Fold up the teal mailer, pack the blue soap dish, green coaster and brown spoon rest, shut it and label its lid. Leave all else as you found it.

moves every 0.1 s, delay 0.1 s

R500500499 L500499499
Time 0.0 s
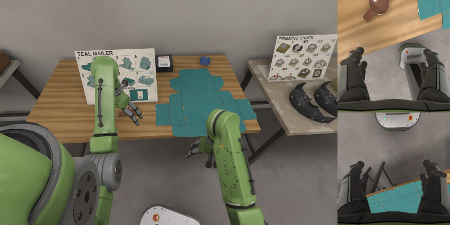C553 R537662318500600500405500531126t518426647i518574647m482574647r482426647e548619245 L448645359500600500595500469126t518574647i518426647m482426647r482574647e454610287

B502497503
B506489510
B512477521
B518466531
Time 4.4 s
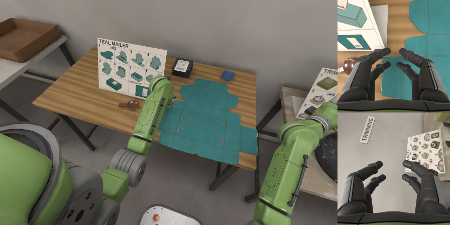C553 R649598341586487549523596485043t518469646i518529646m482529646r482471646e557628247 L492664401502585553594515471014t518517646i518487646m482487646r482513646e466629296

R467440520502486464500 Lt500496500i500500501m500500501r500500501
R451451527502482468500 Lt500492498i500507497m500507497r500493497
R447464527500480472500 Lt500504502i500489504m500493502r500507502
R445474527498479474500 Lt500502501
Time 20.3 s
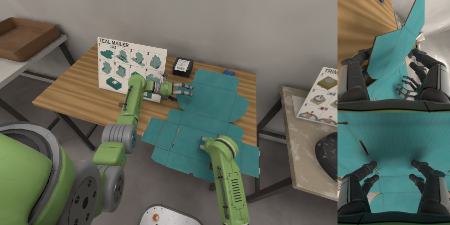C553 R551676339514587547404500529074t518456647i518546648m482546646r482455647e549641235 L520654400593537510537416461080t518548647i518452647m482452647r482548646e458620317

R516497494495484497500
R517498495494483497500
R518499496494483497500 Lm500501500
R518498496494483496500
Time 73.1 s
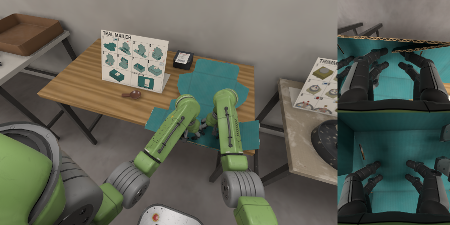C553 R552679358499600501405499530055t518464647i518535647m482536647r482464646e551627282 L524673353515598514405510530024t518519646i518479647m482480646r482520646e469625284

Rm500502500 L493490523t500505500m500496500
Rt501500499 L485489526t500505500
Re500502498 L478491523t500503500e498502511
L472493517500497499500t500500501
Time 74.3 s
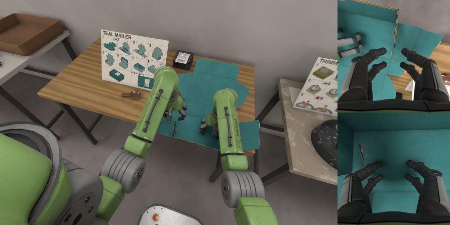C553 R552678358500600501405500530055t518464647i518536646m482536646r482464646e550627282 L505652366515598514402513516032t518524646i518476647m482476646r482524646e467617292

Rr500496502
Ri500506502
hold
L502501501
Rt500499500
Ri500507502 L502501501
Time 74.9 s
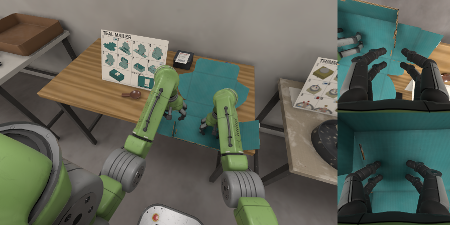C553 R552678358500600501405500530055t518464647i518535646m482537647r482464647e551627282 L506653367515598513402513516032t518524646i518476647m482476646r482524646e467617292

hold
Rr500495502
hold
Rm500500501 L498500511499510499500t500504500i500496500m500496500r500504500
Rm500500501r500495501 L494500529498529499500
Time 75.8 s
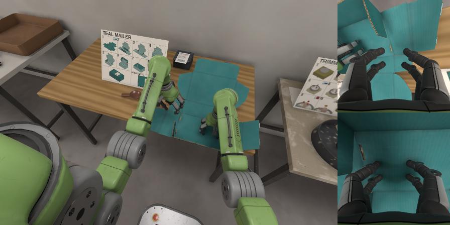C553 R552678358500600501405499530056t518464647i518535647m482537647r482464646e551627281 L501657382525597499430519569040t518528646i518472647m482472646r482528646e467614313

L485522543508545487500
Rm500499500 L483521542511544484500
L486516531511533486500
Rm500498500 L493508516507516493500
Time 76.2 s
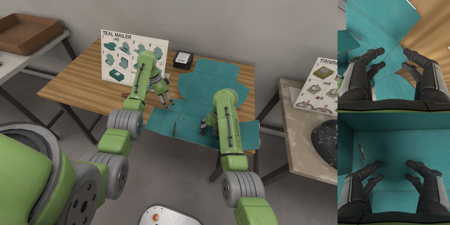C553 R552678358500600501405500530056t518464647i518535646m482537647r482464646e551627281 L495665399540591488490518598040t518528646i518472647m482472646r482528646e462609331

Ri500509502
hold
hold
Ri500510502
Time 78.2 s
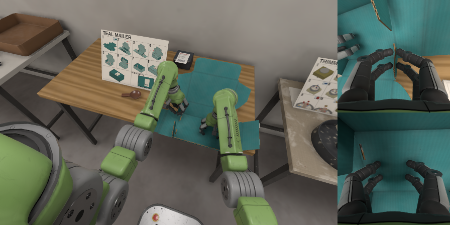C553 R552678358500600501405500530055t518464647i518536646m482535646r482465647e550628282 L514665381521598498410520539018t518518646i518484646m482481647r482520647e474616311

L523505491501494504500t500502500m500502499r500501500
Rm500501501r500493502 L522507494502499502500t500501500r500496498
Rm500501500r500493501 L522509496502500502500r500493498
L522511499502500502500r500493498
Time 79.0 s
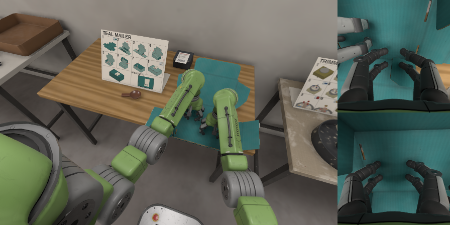C553 R552678358500600501405500530055t518464647i518536646m482536646r482465646e550627282 L531672379512599503405511530024t518520646i518480646m482479647r482519646e484616312

L503503502
Rr500493502
L498499500t500503500i500496500m500497500r500504501
L491491495499500499500m500496500r500506501
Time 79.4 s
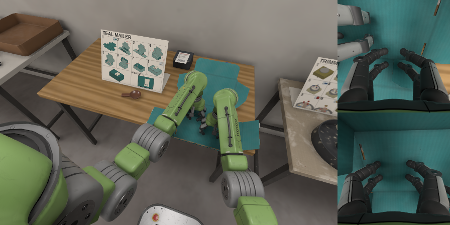C553 R552678358500600501405499530056t518464647i518536646m482536646r482464646e550627281 L532673380512599503405511530025t518521646i518480646m482480647r482517646e484616312

Rr500492502 L483484491t500503500r500507501
L474482495498500498500r500506501
Rm500500501 L469485501496501497500r500504500
Rm500499500 L467490508496505496500r500501500
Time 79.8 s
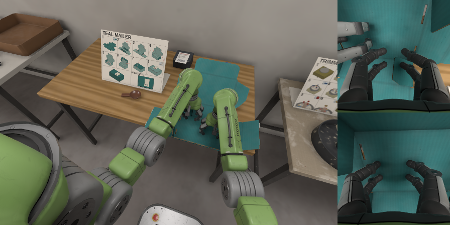C553 R552678358500600501405499530056t518464647i518536647m482537647r482465646e550627282 L524667377515599502406514530032t518524646i518476646m482476647r482524647e478616310

L468493512497508496500
L474492512499511496500r500499500
L481486509500511496500
Ri500512501r500491501 L489470505500508497500
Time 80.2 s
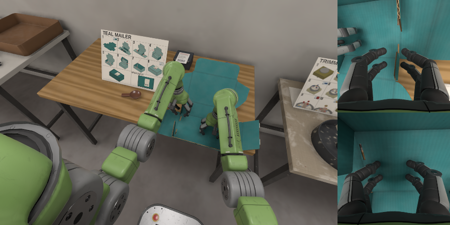C553 R552678358500600501405500530056t518464647i518536647m482536647r482464647e551628281 L513663381521598497411520541032t518524646i518476646m482476647r482525647e473614313

L495457503500503499500
L499468501
L501488500
Rt500501500i500513502 L501499500
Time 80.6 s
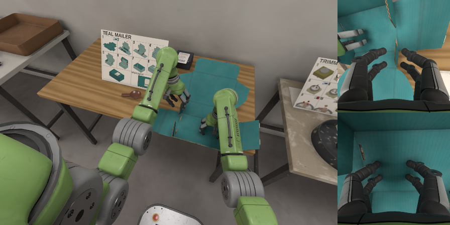C553 R552678358500600501405500530056t518464647i518536646m482536646r482464646e551628282 L510650382523597496413522545032t518524646i518476646m482476647r482524647e472608314

hold
L499501499499497500500
Rr500492502 L491502496493482498500
L481505492486465497500e486499494
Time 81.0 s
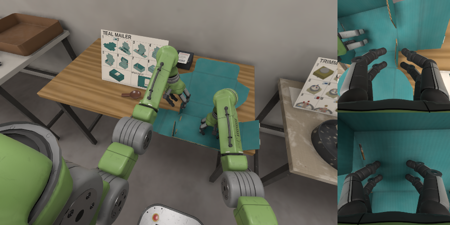C553 R552678358500600501405499530056t518464647i518536646m482536646r482464646e550627281 L510650382523597496412523541032t518524646i518476646m482476647r482524647e471607313

Rr500491502 L476507490482456496500
Ri500513501 L476509491481454496500
L477510491480455496500
L478511492479456497500
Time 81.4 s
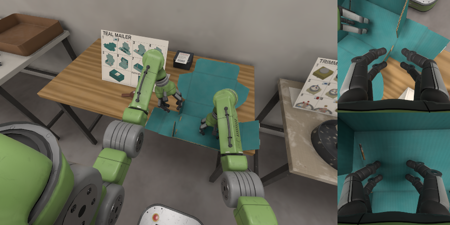C553 R552679358500600501405500530055t518464647i518536646m482536646r482464646e551628281 L501653378534593489408530474032t518524646i518476646m482476647r482524647e464607310

L478512492478456497500
L479512492478456497500
L479512492477457497500
Re500503498 L479511493476458496500e486504491
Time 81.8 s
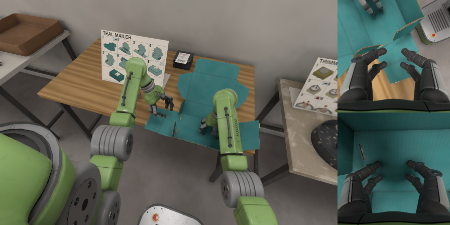C553 R552679358500600501405500530056t518464647i518536646m482536646r482464646e551628281 L492658374547587487446516417032t518524646i518476646m482476647r482524647e457605305

Ri500514502 L478510493476458496500e486508490
L477509493475458496500e487509488
L477508492474459496500e487510489
L477509492473460495500e488509489
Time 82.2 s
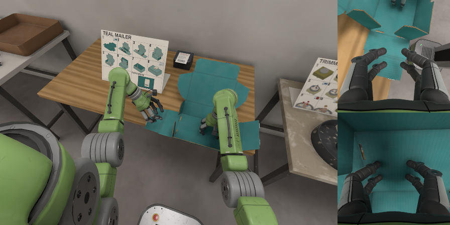C553 R552679358500600501405500530056t518464647i518536646m482536646r482464646e551628282 L482662371560579490505484401032t518524646i518476646m482476647r482524647e452609301

Re500503498 L477510493472460495500e489509489
L478511494471461494500e490506489
L478513494471461493500e490505490
L479515494470462492500e491507489
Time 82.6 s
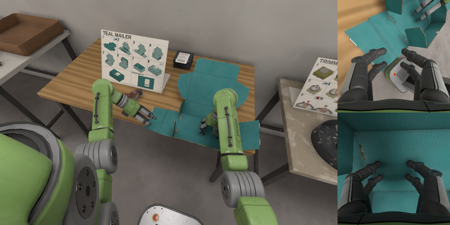C553 R552679358500600501405500530055t518464647i518536646m482536646r482464646e551627281 L473666368571570497551445434032t518524646i518476646m482476647r482524647e447612296

L480518494470463491500e491508490
L482519496472466491500e492506492
Rr500490502 L490519499482478494500
L500520501
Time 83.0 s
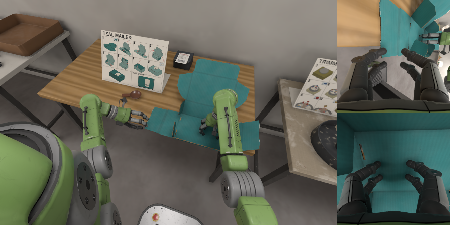C553 R552679358500600501405500530055t518464647i518536646m482536646r482464646e551627281 L465673366579561508562422493032t518524646i518476646m482476647r482524647e444615293

L505521502
L507520502
L512512499
L518504495
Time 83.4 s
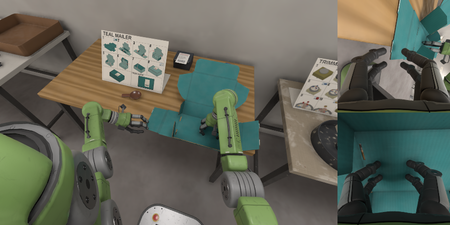C553 R552679358500600501405500530055t518464647i518536646m482536646r482464647e551627281 L466681367579561509561421496032t518524646i518476646m482476647r482524647e445618294

L522500493
L521499494
L514500496
hold
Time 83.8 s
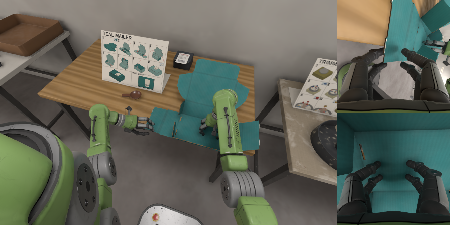C553 R552679358500600501405500530055t518464647i518536647m482536646r482464647e551627282 L474681364579561509562421496032t518524646i518476646m482476647r482524647e448618290

Ri500515501
hold
L501498501
L502485501500502504500
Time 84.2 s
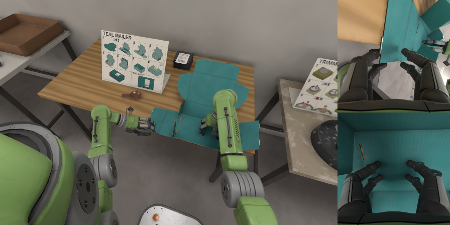C553 R552679358500600501405500530056t518464647i518536647m482536646r482464647e551627281 L475681364579561509562421496032t518524646i518476646m482476647r482524647e448618289

L504471502501505508500e505490496
L508465504501506510500e507493497
Re500504498 L512466505501506511500e507498499
Re500502497 L517468506501506512500e508500502
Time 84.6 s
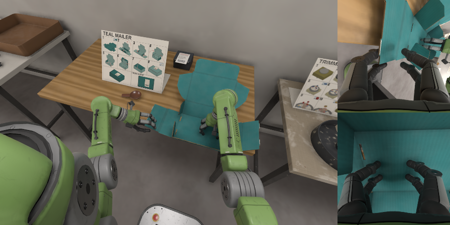C553 R552679358500600501405500530056t518464647i518536646m482536646r482464647e551627282 L477670365572570505570429491033t518524646i518475647m482476647r482524647e451615288

Rr500490501e500501497 L521469508502506512500e508499506
Re500501497 L524471508502506512500i500502500e509499510
Re500501497 L527473507502506512500i500501500e510499511
Ri500513502 L530476505503505512500m500503499
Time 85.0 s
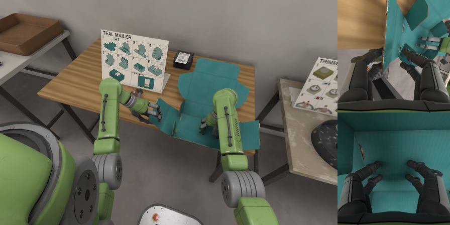C553 R552678358500600501405500530056t518464647i518537646m482536646r482464646e551626281 L485657368558581502580443483032t518524646i518476647m482474647r482524647e455614291

L532478503503504512500
L534481501503503512500
L535485500503503512500m500503499
L537489500503503512500
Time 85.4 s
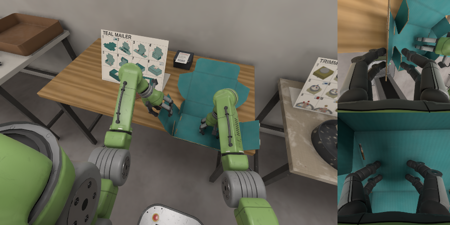C553 R552678358500600501405499530056t518464647i518537647m482536646r482464646e551625281 L498649369543590503588459476032t518524646i518476647m482475647r482524647e461610294

L538492499503503512500
L538496497504503512500
L535499495504502511500m500503500
Ri500512502 L523500496
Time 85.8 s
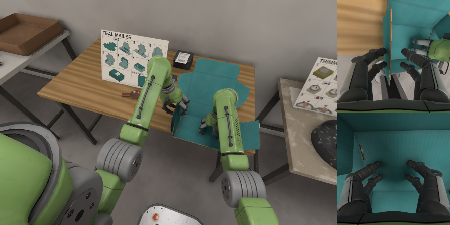C553 R552678358500600501405499530056t518464647i518537647m482536646r482464646e551625281 L512646368526596506593477471032t518524646i518476647m482476646r482524647e469607296

L505500499
Rt500499500 L477502503498499492500
L453504506495497485500
L442511505494496481500
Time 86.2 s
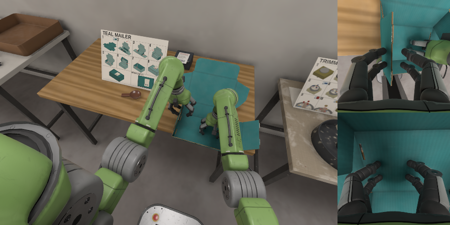C553 R552678358499600501405499530056t518464647i518537647m482536646r482464646e550625281 L510646368529595506592473472032t518524646i518476647m482477647r482524647e464608295

L444518502494496480500
Rr500491502 L454524499495496482500m500500499
Ri500512501 L464525498496495485500m500499500
L473523497497495489500m500498500
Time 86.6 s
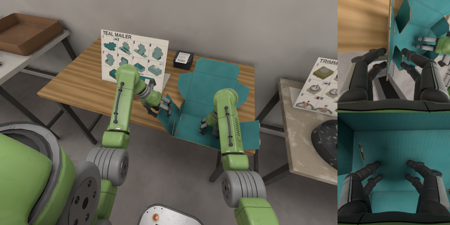C553 R552678358499600501405499530057t518464647i518536647m482536646r482463646e551625281 L489654368554584501583447480032t518524646i518476647m482478646r482524647e455612291

Ri500511501 L478518497498496492500
L476502502499498495500
L474487507
L482486506
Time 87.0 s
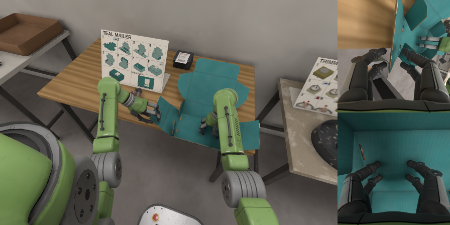C553 R552678358500600501405499530057t518464647i518537647m482536646r482464646e551626281 L478657368563577502577438485032t518524646i518476647m482476646r482524647e451612292

L494495502
hold
hold
hold
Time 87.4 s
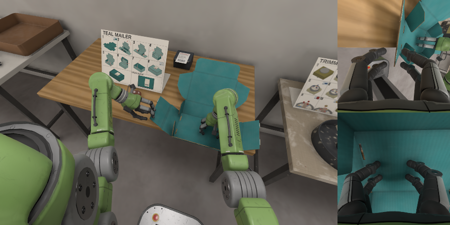C553 R552678358500600501405500530057t518464647i518537646m482536646r482464647e551626281 L475655369563578502577438485032t518524646i518476647m482476646r482524647e450612293

Ri500510502
R501502496r500492502 L501496501505508502500t500506500i500494500m500494500r500506500
R501483496 L503489503514523506500
R506464505498500501500t500506500i500494500m500495500r500505500 L505484504520535508500
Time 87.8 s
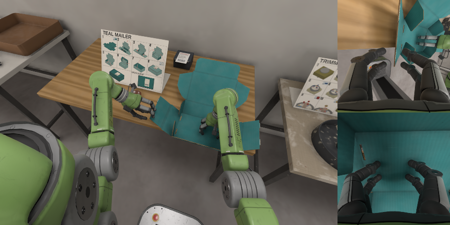C553 R552676356500600499405500530065t518464647i518544648m482536646r482457648e550624280 L475653369560580500576443468040t518528646i518472647m482472646r482528647e451611293

R514449520496498503500t500511500i500493498m500489500r500509498 L505483502521539508500
R525448527494497504500t500512500i500492498m500488500r500509498 L507486500521540508500
R534451528493496505500t500505500i500492499m500494500r500509499 L510490500520540507500
R544464525494496506500t500504500i500488500m500495500r500512500 L513493500519541507500
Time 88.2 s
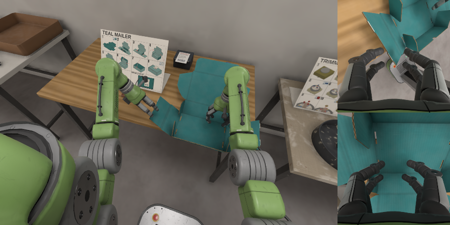C553 R561656366495600492404497526044t518475647i518535647m482525647r482467647e556606296 L478647370548587494546469417044t518530646i518470647m482470646r482530647e453609298

R554480522494496507500t500503500i500488500m500497500 L515494499518542506500
R547493514496497505500i500495500r500505500 L518496498517541506500
R525497505499498502500t500501500i500495500r500503500 L519497497517542506500
R506499499t500504499i500495499m500495499r500505499 L519498497516542506500e513499504
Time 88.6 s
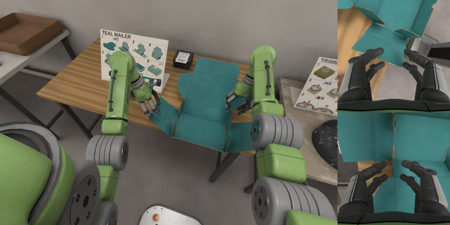C553 R577651372488598484403491522031t518478647i518525647m482522647r482476647e566592307 L484646369535593492490495401044t518530646i518470647m482470646r482530647e457609300

Rt501500500i500497500m500499500r500502500 L519498497515542505500e513497504
R499499498t500499500 L520498497514543505500e514498504
Rr500499500 L520499498513543506500e514500503
Rm500501500 L521498499513544506500e514497502
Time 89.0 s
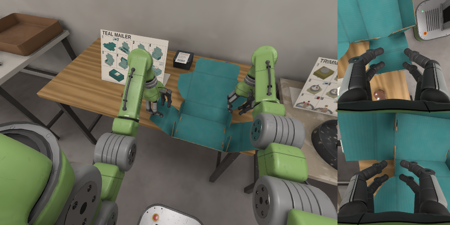C553 R578651373488598485403492522028t519478646i518522647m482521646r482479647e567593307 L492646369522597494433511426044t518530646i518470647m482470646r482530647e463609301

Rm500501500 L520497498512544507500e514498501
L519497497511543507500e513497499
L518497497511544507500e513499499
L518496497510544507500e513501498
